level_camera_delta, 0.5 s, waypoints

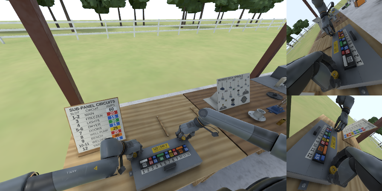R 266 632 366, 0 100 1, -100 0 -2, 31, tips 17 23 123, 26 70 125, 6 71 125, -13 40 66. L -47 630 259, 0 100 0, -79 0 -61, 32, tips 17 -23 123, 26 -70 124, 6 -71 125, -13 -40 66. Base. Camera 707, 0 61 79, 100 0 0

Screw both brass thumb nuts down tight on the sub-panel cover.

R500500502500383500501t500500500i500500500m500500500r500500500 L501501502500394500501t501500500i501500500m500500500r500500499 B500500500
